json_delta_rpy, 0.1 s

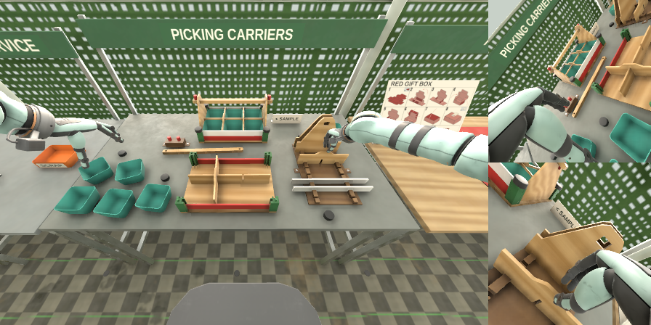R 632 -340 103, 1 0 -100, 100 0 1, 16, tips 13 25 105, 17 54 105, 3 53 105. L 442 360 273, -1 0 -100, -94 34 1, 81, tips 13 10 103, 18 -89 104, 3 -90 105. Base. Head 0 42. Camera 136 0 577, 66 0 -75, 0 -100 0

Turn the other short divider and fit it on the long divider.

{"right": {"position": {"x": -0.5, "y": 0.5, "z": -5.9}}}
